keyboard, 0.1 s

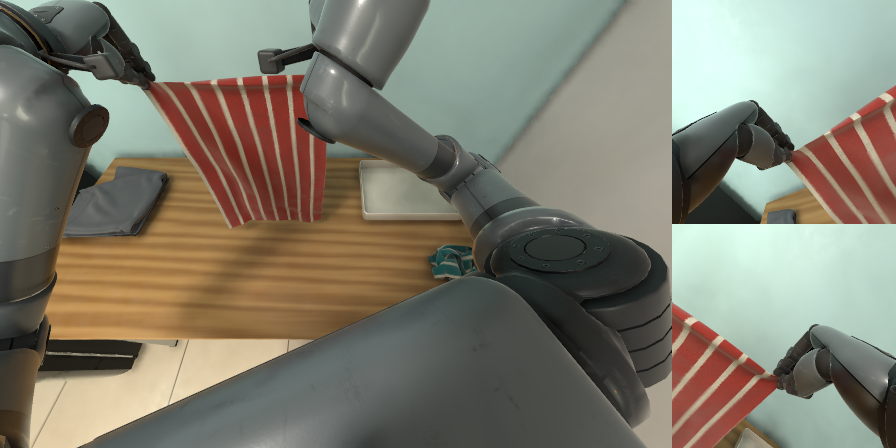R -17 177 421, -8 85 52, -13 -52 84, 0, tips 11 37 123, 24 48 124, 6 53 126, -13 47 121. L -306 176 385, -7 85 52, 13 52 -84, 0, tips 14 -40 124, 24 -51 125, 6 -50 124, -13 -47 121. Base. Head -22 58. Camera 1487, 0 85 53, 100 0 0

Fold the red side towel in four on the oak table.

-
